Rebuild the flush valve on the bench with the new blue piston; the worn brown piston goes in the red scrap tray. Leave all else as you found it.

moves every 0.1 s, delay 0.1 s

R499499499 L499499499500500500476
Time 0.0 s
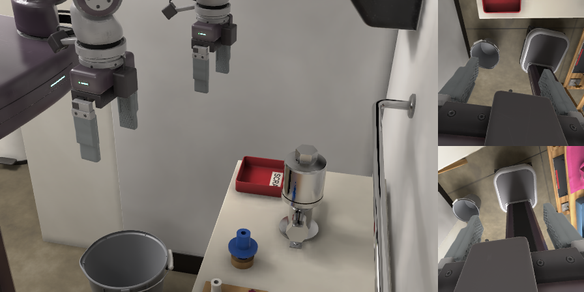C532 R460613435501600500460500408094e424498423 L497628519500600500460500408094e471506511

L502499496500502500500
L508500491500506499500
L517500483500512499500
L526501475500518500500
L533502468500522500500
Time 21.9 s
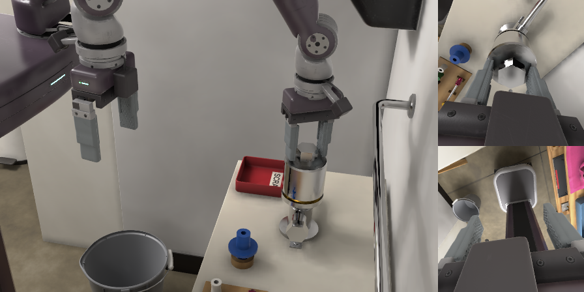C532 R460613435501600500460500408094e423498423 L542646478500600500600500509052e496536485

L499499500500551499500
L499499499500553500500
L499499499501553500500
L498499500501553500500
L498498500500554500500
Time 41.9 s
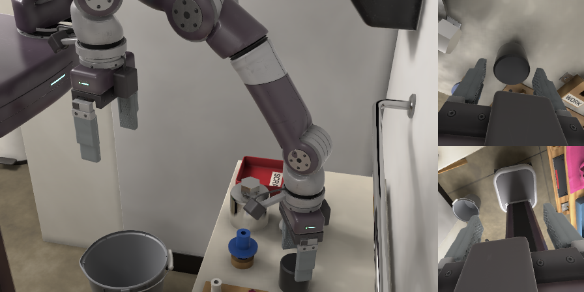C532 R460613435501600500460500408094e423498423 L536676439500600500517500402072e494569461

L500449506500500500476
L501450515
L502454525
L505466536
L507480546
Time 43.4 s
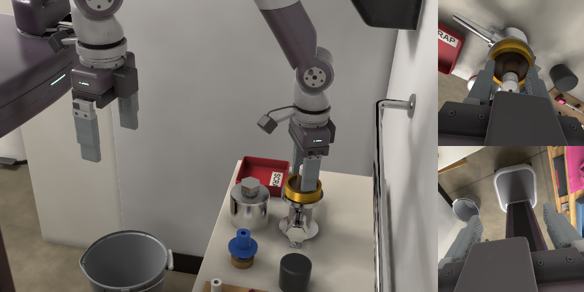C532 R460613435501600500460500408094e423498423 L542662478500600500517500402048e499549485

hold
L499499499500500500460
L499498499500500500460
L499499499500500500460
hold
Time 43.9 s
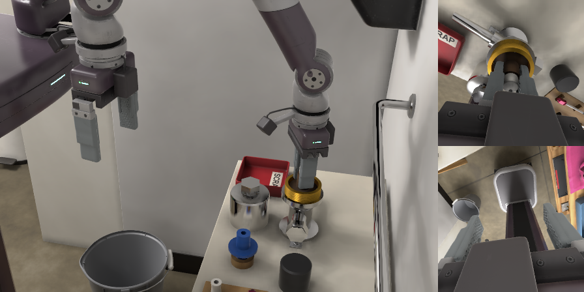C532 R460613435501600500460500408094e423498423 L542662478500600500517500402023e499550485

hold
hold
L499491500
L499483500
L499474500
L498465501
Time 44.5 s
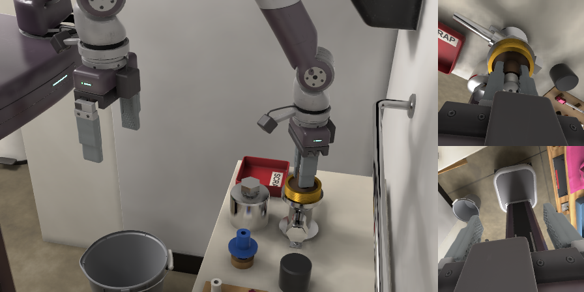C532 R461614435500600500460500408094e423499423 L542660478499600500517500402023e499548485

L496458505
L493449514
L486462532
L481495547
L480508554
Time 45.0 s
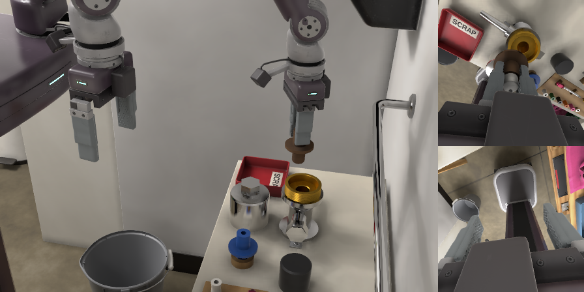C532 R460613435501600500460500408094e423498423 L537642490501600499517499402023e493531493

L480505555
L478506554
L478514550
L482529539
L487541527
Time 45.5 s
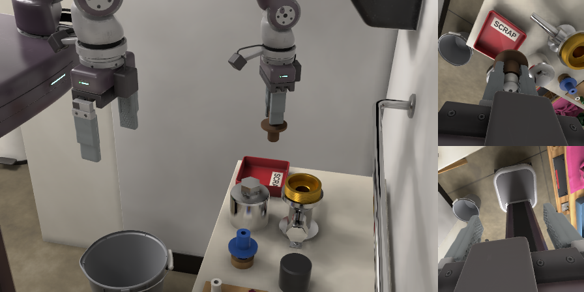C532 R460613435501600500460500408094e423498423 L528650516500600499517499402023e492533510

L493543514
L496539505
L497529500
L496519499
L497509499
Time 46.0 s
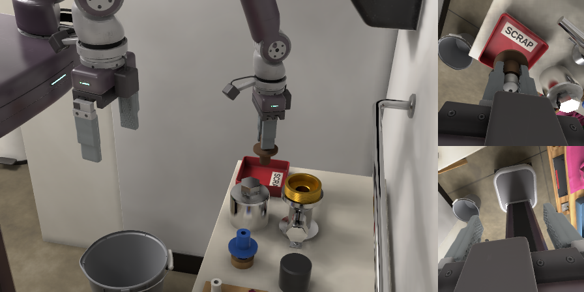C532 R461613435501600500460500408094e423498423 L527668520500600500517500402023e496548513

hold
hold
hold
L498505500
L498511500
L498515500
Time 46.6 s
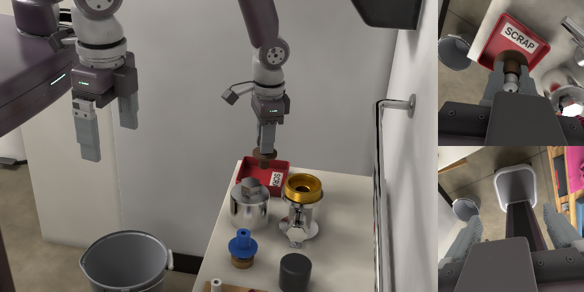C532 R460613435501600500460500408094e424498423 L526670520500600500517500402023e497549513

L499516500
L499513499
L499509499
hold
hold
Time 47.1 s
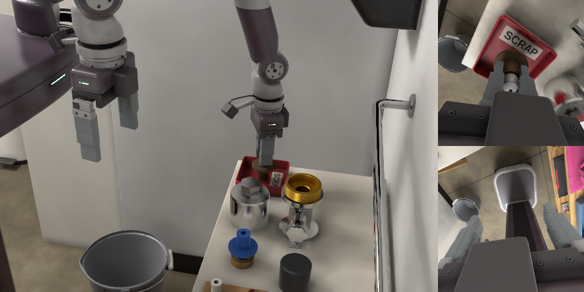C532 R460613435501600500460500408094e423498423 L526678520500600500517500402023e498557514

hold
hold
L499500500500500500515
hold
hold
hold
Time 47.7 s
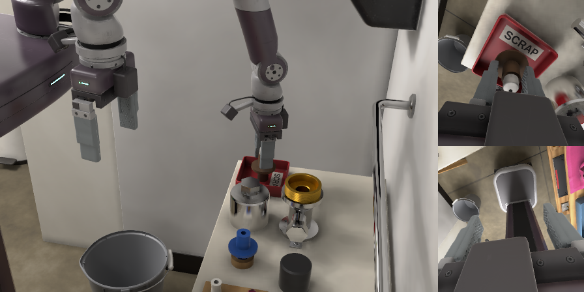C532 R460613435501600500460500408094e424499423 L526678520500600500517500402038e498557514

L499494499
L499487499
L498477499
L498466500
L497463491
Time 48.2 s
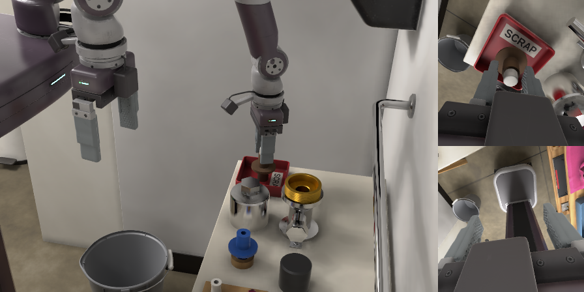C532 R460613435501600500460500408094e423498423 L526671520500600500517500402038e496549513

L493467474
L490478459500500500512
L489489451
L488497448
L488499447
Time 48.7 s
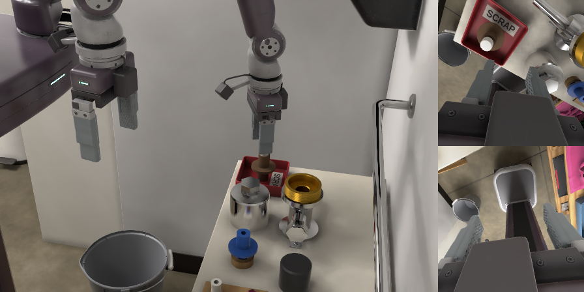C532 R460613435501600500460500408094e424499423 L523659505501600500517500402050e494538503

L488500447
L487500447
L487499447
L487499447
L488502448
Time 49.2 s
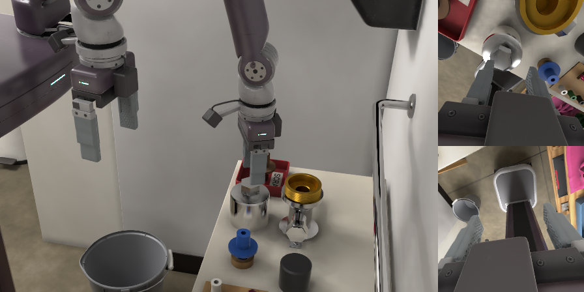C532 R460613435501600500460500408094e424499423 L517659478500600500517500402050e491537483

L489506450
L490512458
L492519471
L495520483
L498517492
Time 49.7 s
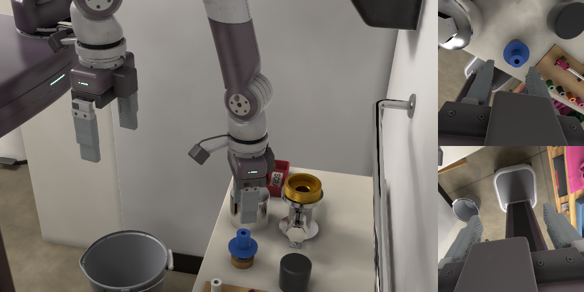C532 R460613435501600500460500408094e423498423 L513666455500600501517500402050e488545466

L499510498
L499504500
hold
hold
hold
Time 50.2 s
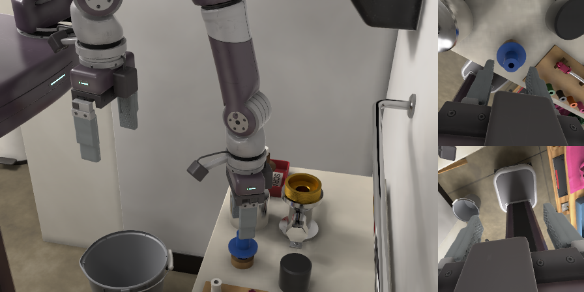C532 R460613435501600500460500408094e423498423 L512670453500600500517500402050e489547465

L500509500
L500519499
L500521499
L500517500
L499509500
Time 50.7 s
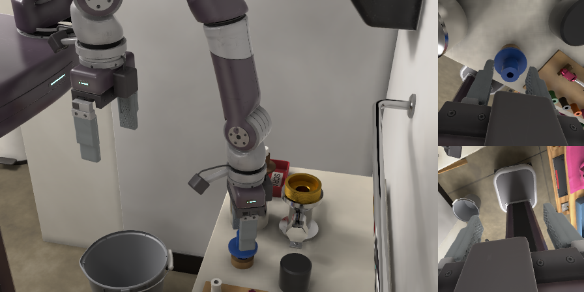C532 R460613435501600500460500408094e423498423 L513677453500600500517500402050e490554464

hold
hold
L499499500500500500460
L499499500500500500460
L499499500500500500470
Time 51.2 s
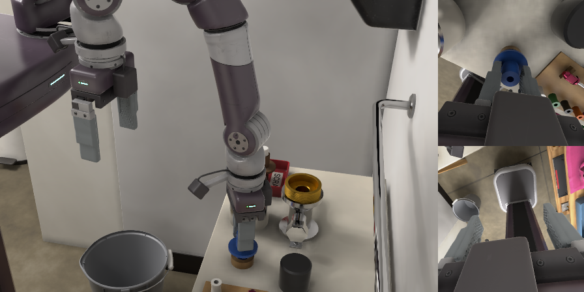C532 R460613435501600500460500408094e423498423 L513679453500600500517500402023e490556464

hold
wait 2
L499492500
L499483500
L499471500
L499461501
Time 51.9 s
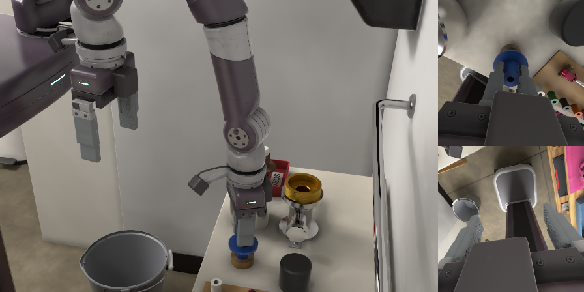C532 R460613435501600500460500408094e423498423 L513674453500600500517500402023e489550465

L501454502
L504451504
L512454511
L522461519
L532476526
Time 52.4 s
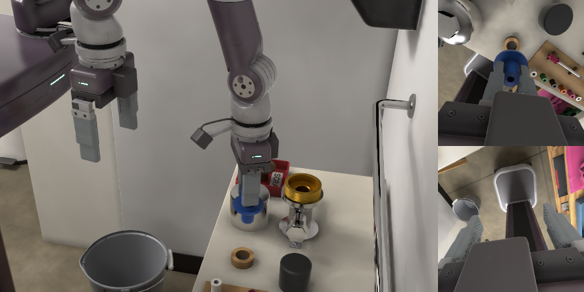C532 R460613435501600500460500408094e424499423 L517651457501600499517499402023e486531472

L538488531
L538496532
L536499530
L531501526
L524502521
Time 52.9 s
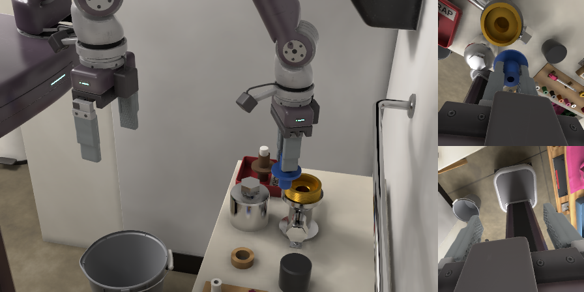C532 R461613435501600500460500408094e423498423 L536646472499600499517500402023e494535483

L516505514
L508506507
L503504502
hold
L499499500
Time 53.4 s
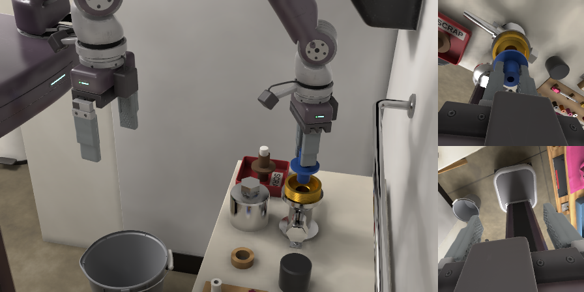C532 R460613435501600500460500408094e423498423 L542649478500600500517500402023e496540485

hold
L498500500
L498505499
L498511499
L499512499
L499510500
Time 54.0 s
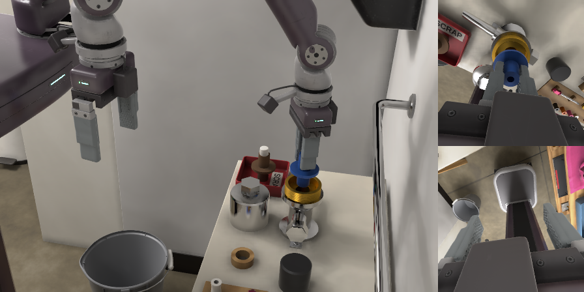C532 R460613435501600500460500408094e423498423 L542652478500600500517500402023e497542485

L499508500
L498507500
L498506500
hold
hold
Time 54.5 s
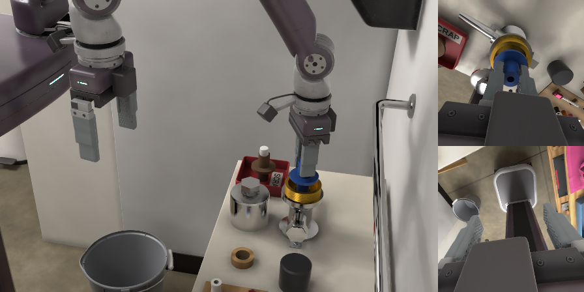C532 R460613435501600500460500408094e424498423 L542655478501600500517500402023e498545485

hold
L498509500
L498515500
L498518500
L498519500
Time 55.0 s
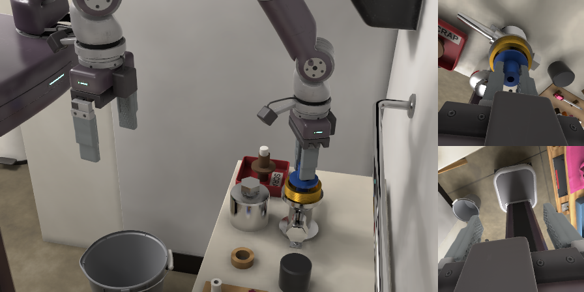C532 R460613435501600500460500408094e424499423 L542657478500600500517500402023e498546485

L499518500
L498516500
L498511500
L498510500
L498506500
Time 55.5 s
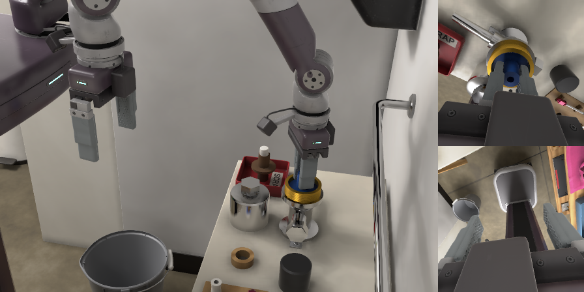C532 R460613435501600500460501408094e424499423 L542662478500600500517500402023e499551485

L498501500
L498500500
hold
hold
L498498500500500500500
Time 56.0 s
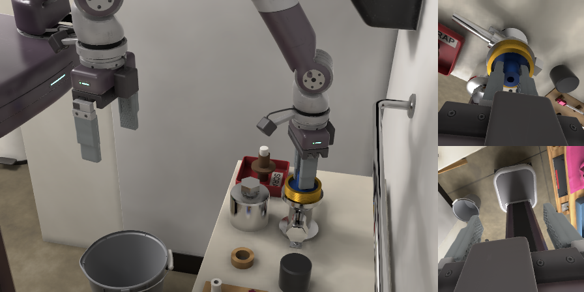C532 R460613435501600500460500408094e424499423 L542662478500600500517500402023e499550485

hold
hold
hold
hold
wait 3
L498498500500500500510
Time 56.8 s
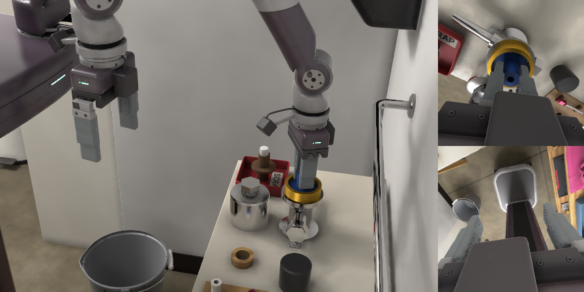C532 R460613435501600500460500408094e423498423 L542662478500600500517500402023e499550485

L498498500500500500506
hold
hold
hold
L499495499
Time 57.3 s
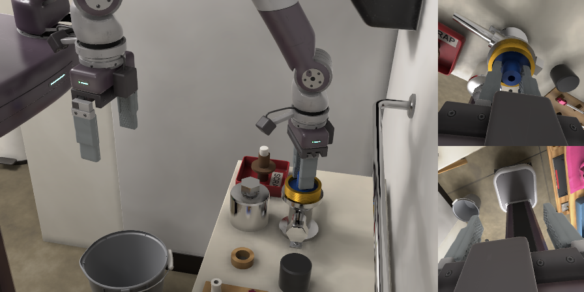C532 R460613435501600500460500408094e423498423 L542662478500600500517500402029e499550485

L499487499
L498475500
L497463502500500500515
L493466515
L486481535
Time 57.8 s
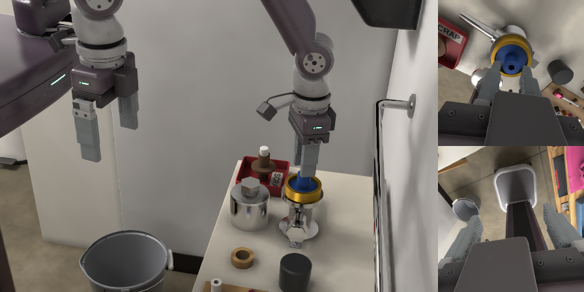C532 R460613435501600500460500408094e423498423 L542650479501600500517500402044e496538487

L481493549
L481498553
L481500553
L480503552
L481510548
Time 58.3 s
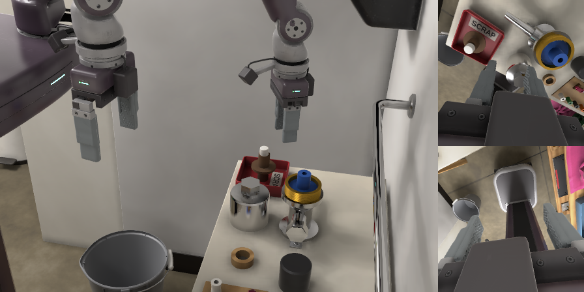C532 R460613435501600500460500408094e424498423 L533647501501600499517499402044e493533500

L483522542
L488530530
L493533515
L497528505
L498520501
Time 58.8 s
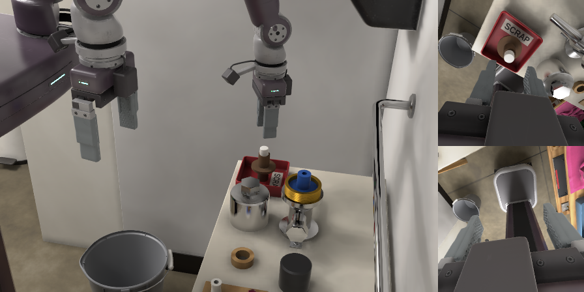C532 R460613435501600500460500408094e424498423 L527659520500600499517499402044e494540513

L498511499
hold
hold
L499499500
hold
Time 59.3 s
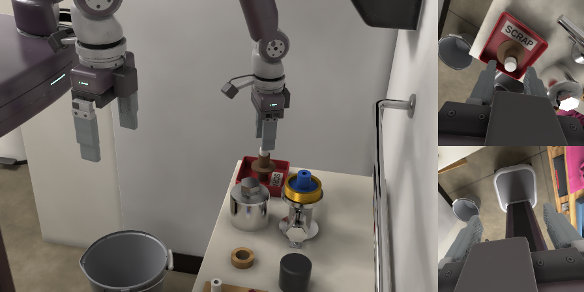C532 R460613435501600500460500408094e423498423 L526665520500600500517500402044e495546513

L499504500
L499511500
L499514500
L499513499
L499509499
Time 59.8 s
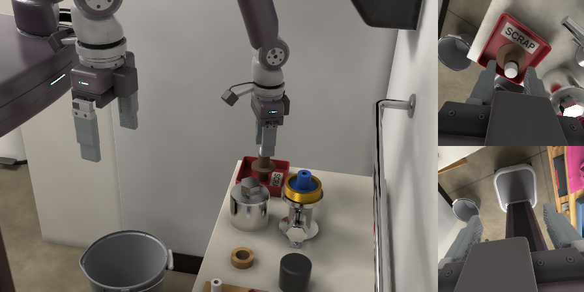C532 R460613435501600500460500408094e423498423 L526670520500600500517500402044e496549513

hold
hold
L498499500501500500472
hold
hold
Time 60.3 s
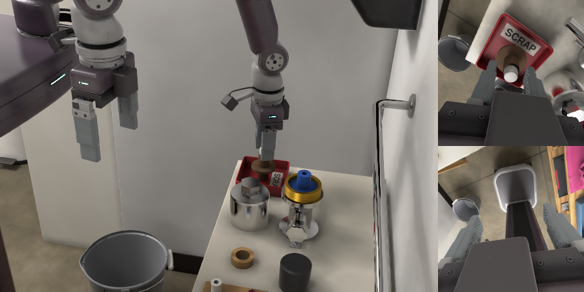C532 R460613435501600500460500408094e423498423 L526672520500600500517500402019e497552513

hold
hold
L499498499500500500497
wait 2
L499498500
L499492500
L499483500
L499471499
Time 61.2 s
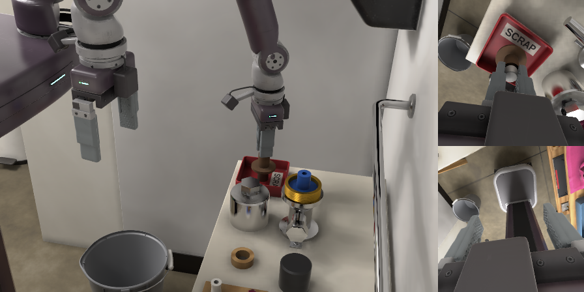C532 R460613435501600500460500408094e423498423 L526671520500600500517500402019e497551513

L498461499
L498453499
L500449498
L502450490
L506455479
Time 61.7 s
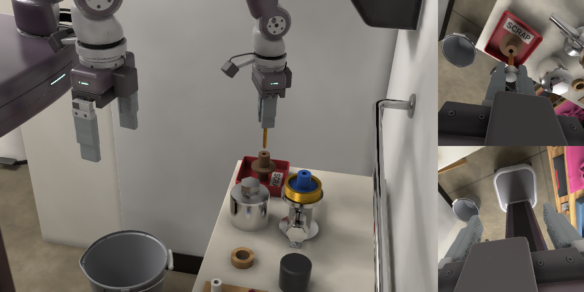C532 R460613435501600500460500408094e424498423 L527648519501600501517500402019e490529510

L510468466
L514481457
L516492452499500500500
L517497450
L516499451
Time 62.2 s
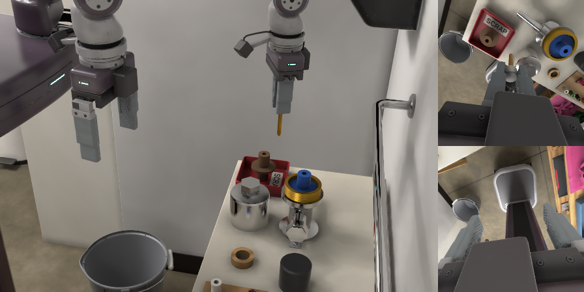C532 R460613435501600500460500408094e424499423 L534636500500600501518500402019e490525497

L515500454
L512501461
L509503468
L506506479
L503507488
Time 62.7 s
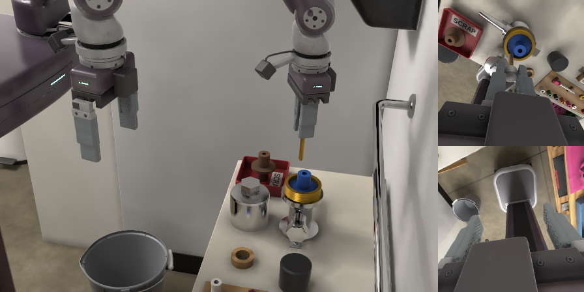C532 R460613435501600500460500408094e423498423 L541637481500600501518500402019e492530487

L501505495
hold
hold
hold
hold
L498500500
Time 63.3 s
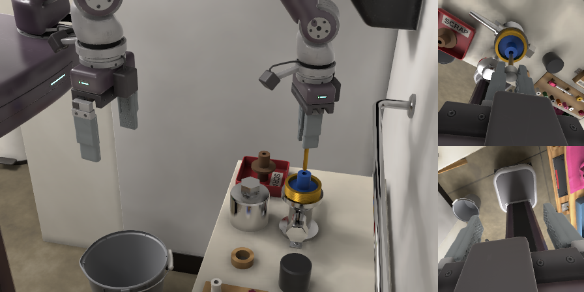C532 R460613435501600500460500408094e423498423 L542639478500600500518500402019e493532486

L498502500
L498504499
L499504499
L499504500
L499503500
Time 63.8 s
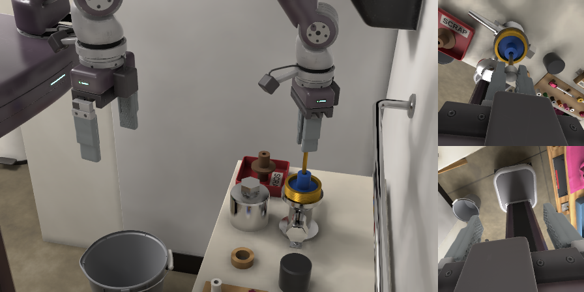C532 R460613435501600500460500408094e423498423 L542642478500600500518500402019e494534486

hold
hold
hold
L499507499
L499516499
L499523500
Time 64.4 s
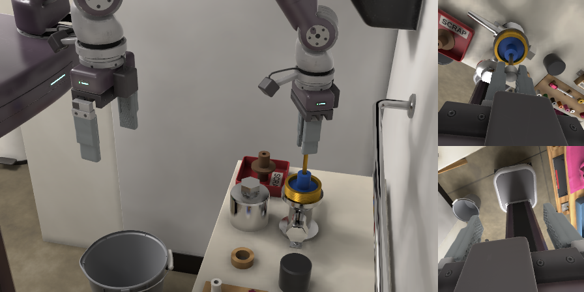C532 R460613435501600500460500408094e423498423 L542645478500600500518500402019e495537485

L499526500
L499522500
L498515500
L498507499
hold
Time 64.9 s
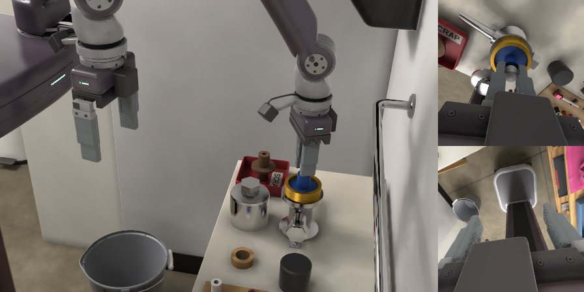C532 R460613435501600500460500408094e423498423 L542656478500600500517500402019e498545485

hold
hold
L499499500500500500519
hold
hold
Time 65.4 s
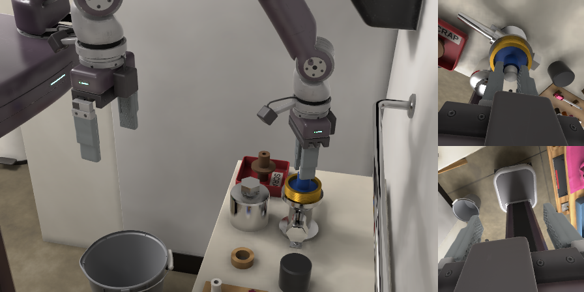C532 R460613435501600500460500408094e423498423 L542656478500600500517500402037e498545485

hold
L498497500
L498490500
L499483498
L497477490
L495475479500500500538
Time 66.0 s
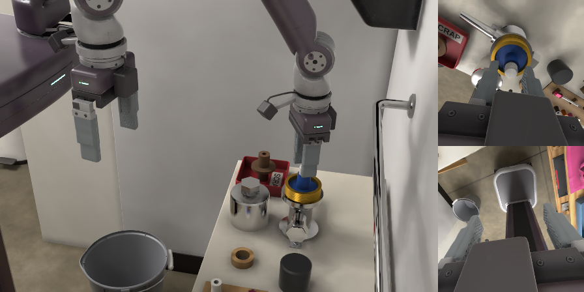C532 R460613435501600500460500408094e423498423 L542652477501600500518500402038e496540484

L492483464
L490493452
L489499446
L490503446
L491513450
